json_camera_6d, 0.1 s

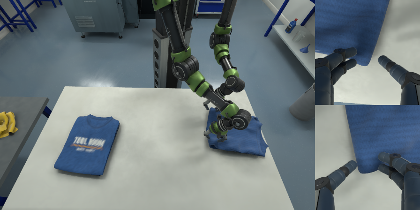R 322 189 862, 10 59 80, 98 9 -19, 38, tips 0 -28 146, 12 27 147, -12 27 147. L 357 24 981, 8 62 78, -99 -6 15, 38, tips 0 28 146, 12 -27 146, -12 -27 147. Base. Camera 1677, 0 -58 -81
{"right": {"position": [0.322, 0.189, 0.862], "rotation": [0.182, -0.805, 0.564, 0.978, 0.088, -0.190], "gripper": 0.038, "thumb": [0.000, -0.028, 0.146], "index": [0.012, 0.027, 0.147], "middle": [-0.012, 0.027, 0.147]}, "left": {"position": [0.357, 0.024, 0.981], "rotation": [-0.141, 0.785, -0.603, -0.986, -0.060, 0.153], "gripper": 0.038, "thumb": [0.000, 0.028, 0.146], "index": [0.012, -0.027, 0.146], "middle": [-0.012, -0.027, 0.147]}, "base": [0.000, 0.000, 0.000]}

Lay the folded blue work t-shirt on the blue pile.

{"right": {"position": [0.321, 0.189, 0.862], "rotation": [0.164, -0.821, 0.546, 0.982, 0.084, -0.169], "gripper": 0.038, "thumb": [0.000, -0.028, 0.145], "index": [0.012, 0.027, 0.147], "middle": [-0.012, 0.027, 0.147]}, "left": {"position": [0.352, 0.028, 0.978], "rotation": [-0.160, 0.784, -0.600, -0.983, -0.075, 0.165], "gripper": 0.038, "thumb": [0.000, 0.028, 0.146], "index": [0.012, -0.027, 0.146], "middle": [-0.012, -0.027, 0.147]}, "base": [0.000, 0.000, 0.000]}
